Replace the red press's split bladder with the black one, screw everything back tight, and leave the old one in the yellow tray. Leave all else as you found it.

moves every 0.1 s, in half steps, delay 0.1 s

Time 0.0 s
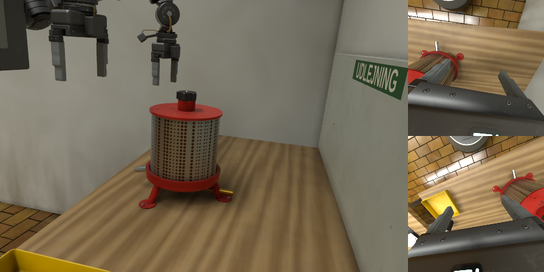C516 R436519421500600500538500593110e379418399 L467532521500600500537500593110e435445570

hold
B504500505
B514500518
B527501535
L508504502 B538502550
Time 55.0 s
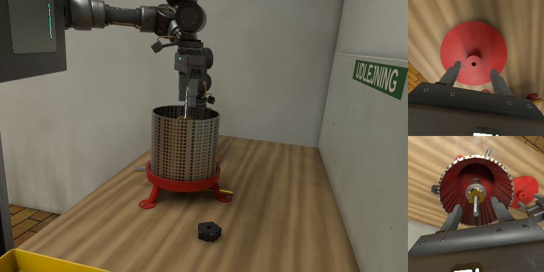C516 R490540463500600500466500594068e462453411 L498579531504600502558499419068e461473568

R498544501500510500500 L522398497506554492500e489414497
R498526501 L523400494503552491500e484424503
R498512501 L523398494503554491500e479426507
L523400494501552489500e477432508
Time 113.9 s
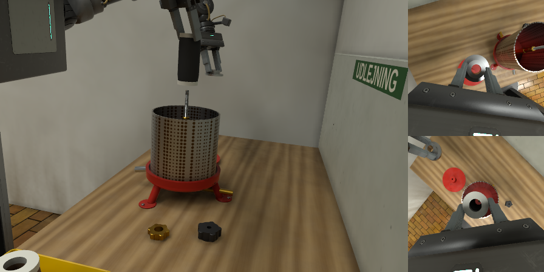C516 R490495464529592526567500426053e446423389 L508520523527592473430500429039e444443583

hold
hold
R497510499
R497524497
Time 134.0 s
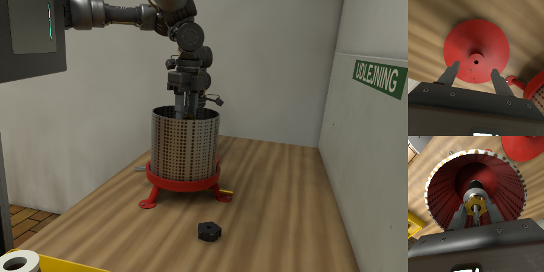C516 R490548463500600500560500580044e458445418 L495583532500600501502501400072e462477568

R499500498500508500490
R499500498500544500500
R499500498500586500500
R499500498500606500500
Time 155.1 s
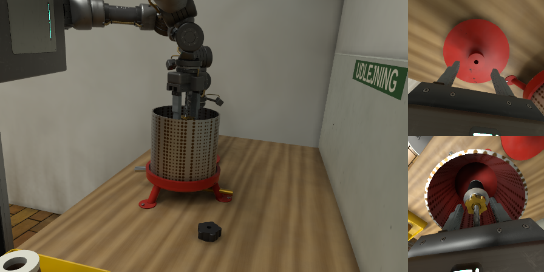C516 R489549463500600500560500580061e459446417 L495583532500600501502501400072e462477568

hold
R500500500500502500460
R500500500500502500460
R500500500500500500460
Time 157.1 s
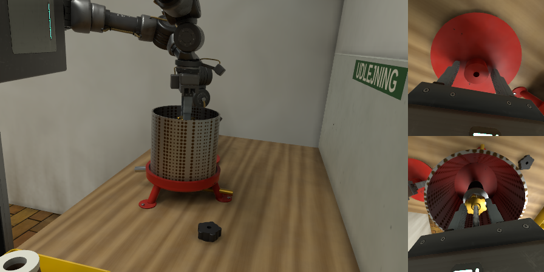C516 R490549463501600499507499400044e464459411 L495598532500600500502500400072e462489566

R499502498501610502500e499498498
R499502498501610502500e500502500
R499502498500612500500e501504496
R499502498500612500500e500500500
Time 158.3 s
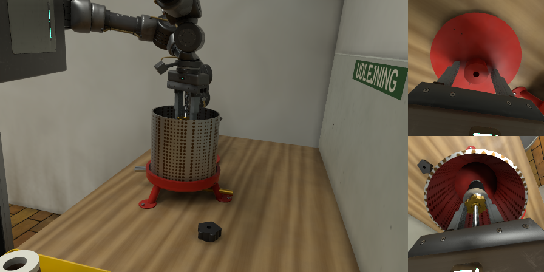C516 R490549463500600500435500576044e464460411 L495598532500600500502500400072e462489566

R499504498500568500500
hold
hold
hold
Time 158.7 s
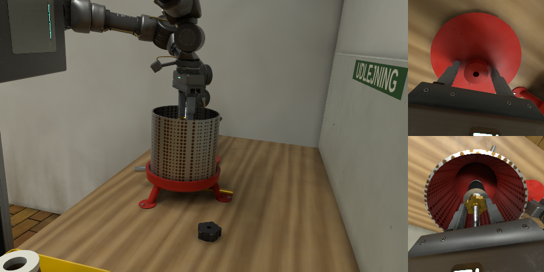C516 R490549463500600500458500591044e464459411 L495598532500600500502500400072e462489566

R499504498500508500532 L500500500500500500460
L500500500500500500460
L500500500500500500460
L500498500500500500460
L500498500500500500460
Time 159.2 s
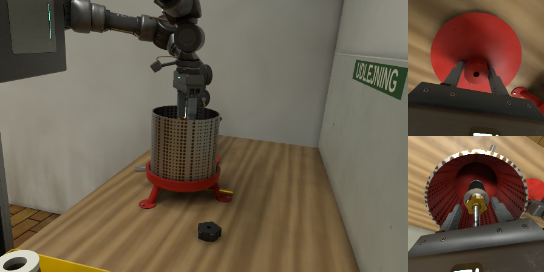C516 R490549463500600500461500592076e464459411 L495598532500600500502500400046e462489566

L500498500500500500490
R500492500 L500484500500500500490
R500470500 L500458500500500500490
R498442501 L501426497
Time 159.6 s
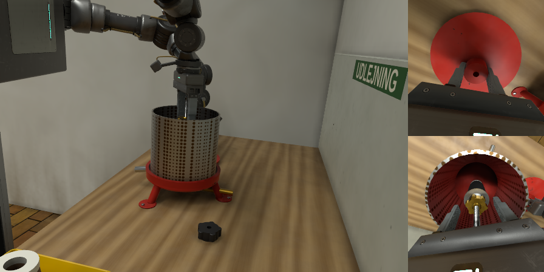C516 R490548463500600500461500592076e463458411 L495597532500600500502500400046e462487567

R496422499e482436502 L501394497
R496412499e475422506 L499382498
R498408501e473428507 L499378498
R504420486500490500500e478446492 L499382498
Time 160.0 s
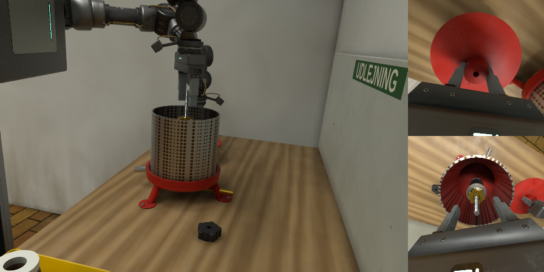C516 R490531463500600500461500592076e459444411 L495576532500600500502500400046e460472571

R515444457500472500500e482456472 L499384498
R524472428500454500500 L499384492
R530500408500442500500 L498384482
R534520400500434500500 L498384469
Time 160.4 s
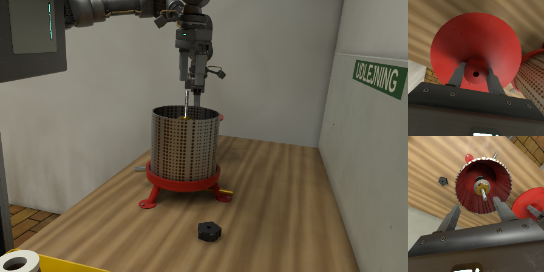C516 R493522453500600500440500580076e456437403 L495552531500600500502500400046e457457573

R534532400500430500500 L496390457e491428467
R533540404500426500500 L497400442e493420448
R530546408500424500500 L495412428e496428438
R528556415500422500500e509536453 L492426412e500444430
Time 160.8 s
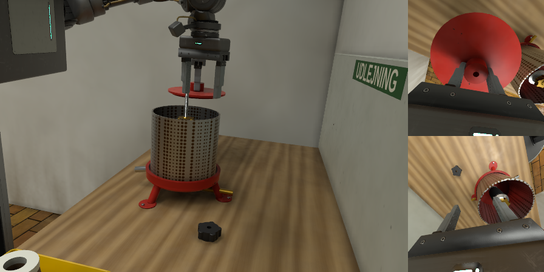C516 R501529433499600500408499540076e456439391 L494531521500600500502500400046e455442564

R526568422499418498500e515556451 L490440402e500448418
R523580431499416498500e518568454 L492456395e501458409
R520586440499416498500e517572463 L491470391e507474407
R516594453499416498500e518578471 L490482387e511492406
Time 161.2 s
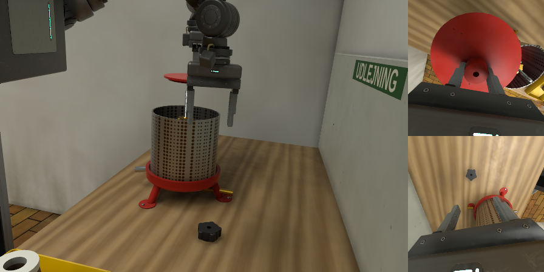C516 R506541418500600500401500489076e459449383 L493521504500600500503500400046e455435551

R511598465499420498500e515576482 L490490389e509500406
R507602477500424500500e515578493 L488496390e505506403
R504606486500426500500e513582500 L489498392e501508403
R502606493499430498500e510582505 L489498405e498508412
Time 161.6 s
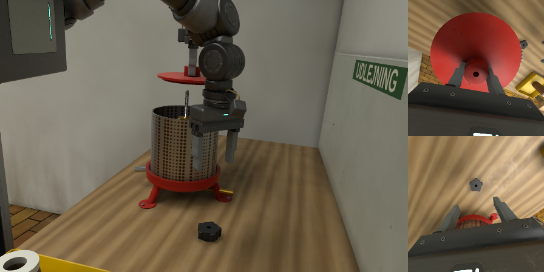C516 R509562410499600500423499436076e462465379 L491519480500600500502500400046e457435531

R501600496499436498500e507580508 L493496429e496506432
R498586501499444498500e504566513 L494496458e494502458
R499564503499458498500e502548512 L497496484
R499538503499474498500e500530506
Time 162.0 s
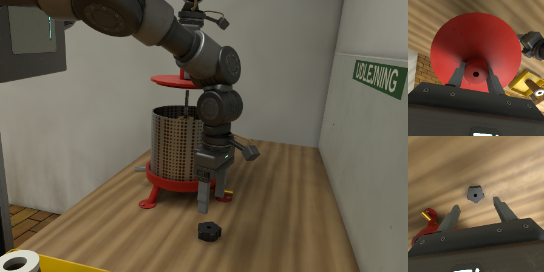C516 R509584409499600500461500408076e464481382 L490519464500600500502500400046e457436516

R499514503
hold
R500498500
hold
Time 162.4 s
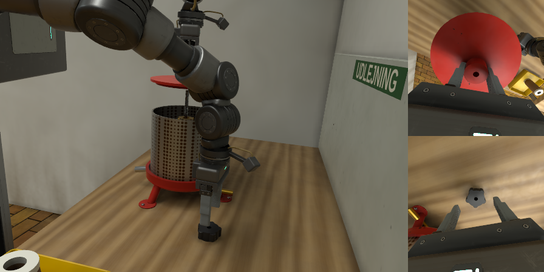C516 R509589409500600500472500404076e464486383 L490519463500600500502500400046e457436515

R500510500500508500500 L498502501
R498528501500522500500 L499512503
R498542501500534500500 L499522503
R498548501502538499500 L500528500
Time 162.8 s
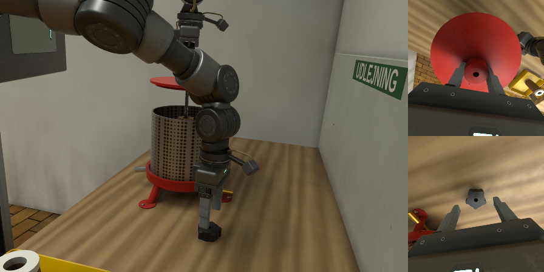C516 R509593409500600500462500408076e464491384 L490522464500600500502500400046e458438516

R500544500502530499500 L498534501
R499534498500516500500 L498544501
R498520501 L498548501
R498510501 L498546501
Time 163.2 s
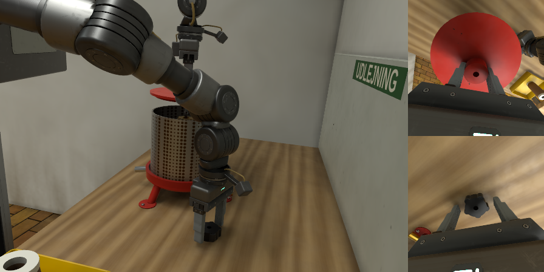C516 R509601409500600500446500416076e463497386 L490531464500600500502500400046e460444516

L498538501
L497530499
L497518499
hold
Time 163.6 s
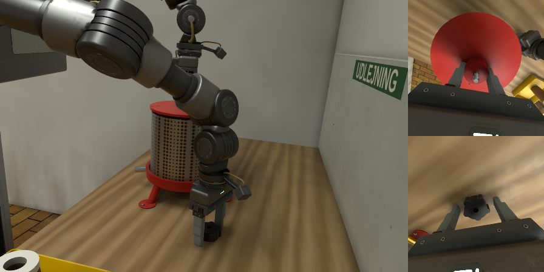C516 R509602409500600500446500416076e463498386 L490540464500600500502500400046e462449516

hold
hold
hold
R500498500500500500460 L500500500500500500526
R498498501500500500460
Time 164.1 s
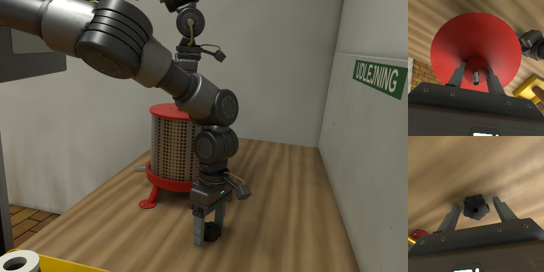C516 R509602409500600500446500416071e463498386 L490540464500600500502500400049e462449516

R498498501500500500460
R500500500500500500460
R500500500500500500490
R501500502500500500490
R500486500500500500490 L498488501
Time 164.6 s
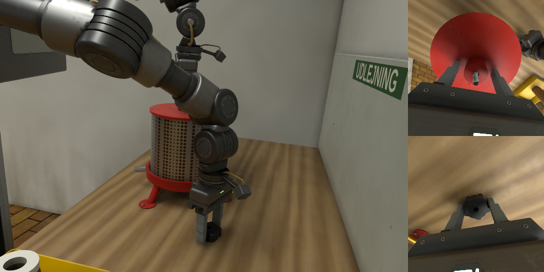C516 R509602409500600500446500416054e463498386 L490540464500600500502500400072e462449516

R500460500500498500500 L498468501
R500428500500480500500 L500442500
R498404501500450500500 L498424501
R498392501500428500500 L501420516
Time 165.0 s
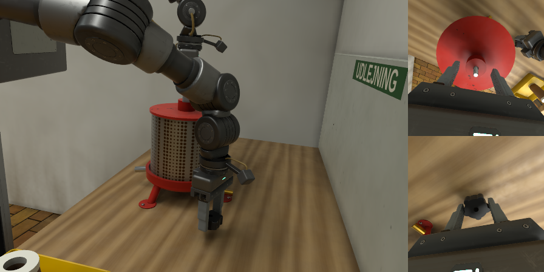C516 R509592409500600500455500411054e464491383 L490532463500600500502500400072e461445516

R498388501500422500500 L506432544
R500386500500420500500e493412485 L512452574e488460559
R501388504500418500500 L514478599e495474578
R499390509501416502500 L516496611e496486590
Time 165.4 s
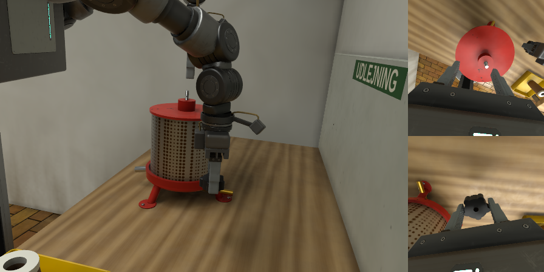C516 R509565409501600500519500402054e462467378 L492519477500600500502500400072e457435528

R494394513499414503500e487424504 L517500613
R492398520498412501500e486432509 L517500613
R491408528500412500500 L516500611
R486416539500412500500 L515500609
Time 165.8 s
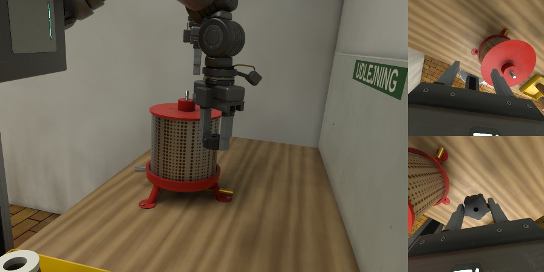C516 R507544413500600500574500433054e459452380 L495519501500600499502499400072e455434547

R482426548500412500500 L515500607
R481436555500412500500 L513500595
R477444565500410500500 L510500575
R476452572500410500500 L506500544
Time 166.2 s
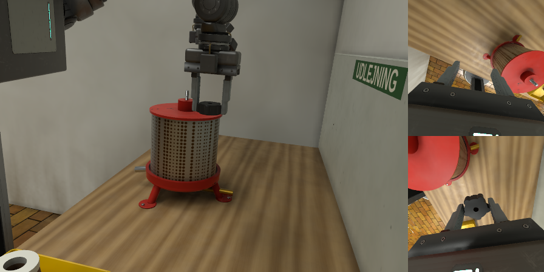C516 R503530425500600500600500491054e456439388 L498519521500600499502499400072e452434561

R471462577500412500500 L503500516502500499500
R468472587501412502500 L501498502
R465482596501412502500
R464490601500416500500
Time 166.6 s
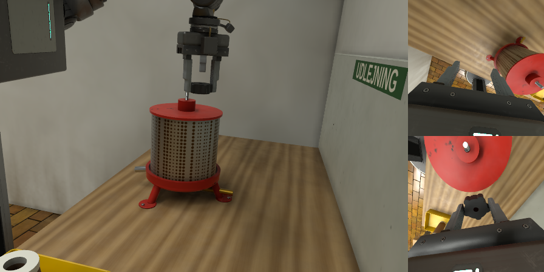C516 R497524443500600500585500553054e453432401 L498519523500600500502500400072e452434562

R464496601500420500500
R470500586500434500500
R476500567502450499500
R484500541502468499500
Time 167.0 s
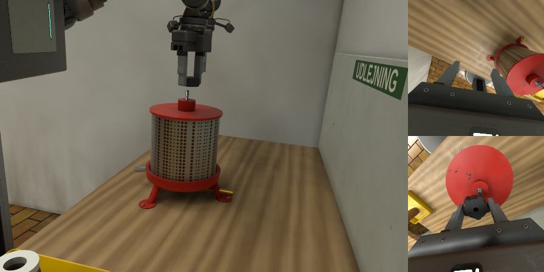C516 R490523461500600500549500587054e451429415 L498519523500600500502500400072e452434562

hold
R499500503
R502500499500500500500
hold
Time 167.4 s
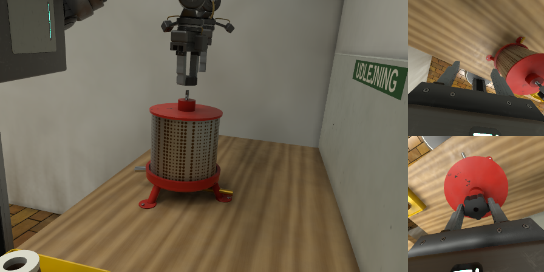C516 R489523463500600500544500590054e450429417 L498519523500600500502500400072e452434562

hold
R500510500
R500522500
R500530500
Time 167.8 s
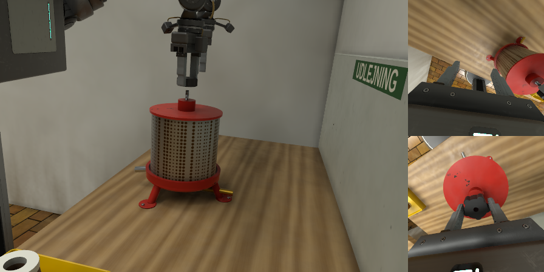C516 R490526464500600500543500590054e451431417 L498519523500600500502500400072e452434562

R500530500
R499530498
R500526500502508499500
R500516500500546500500
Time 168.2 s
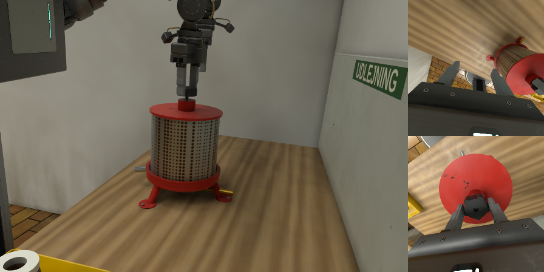C516 R490531463500600500544500590054e453433417 L498519523500600500502500400072e452434562

R500504500500586500500
R501504502500608500500
R501504502500614500500e513522487
R501504502500614500500
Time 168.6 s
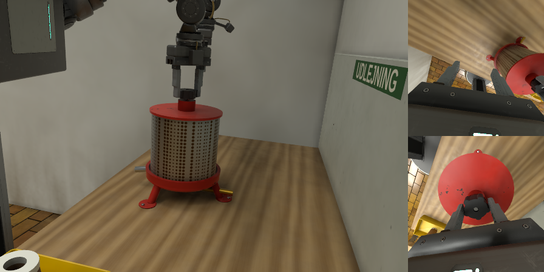C516 R490532463500600500588500548054e455438415 L498519523500600500502500400072e452434562

R502502499500612500500
R502502499502614499500
R502502499500614500500
R502502499500614500500
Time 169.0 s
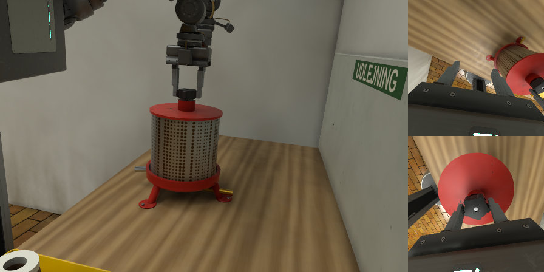C516 R490532463500600500591500459054e459444413 L498519523500600500502500400072e452434562

R502502499502614499500e504510494
R502502499500614500500
R502502499500614500500e501504497
R502502499502612499500e501500496
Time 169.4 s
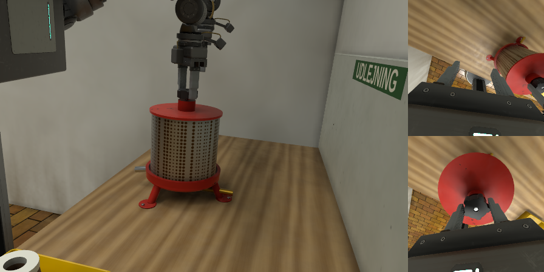C516 R490532463500600500533500406054e459446412 L498519523500600500502500400072e452434562

R501502497500614500500e499498498
R499502498500614500500e499498498
R499502498500614500500e501502497
R499502498500614500500e500498500
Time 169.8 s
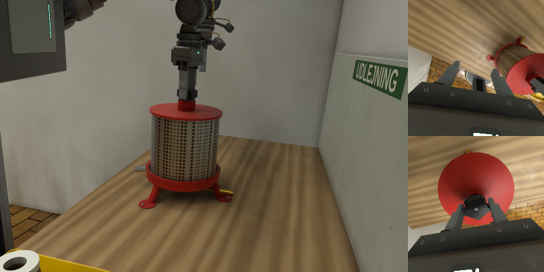C516 R490532463500600500453500412054e459446412 L498519523500600500502500400072e452434562

R499502498500612500500
R499502498500612500500e499500498
R499502498500612500500e498498501
R499502498500612500500e500498500
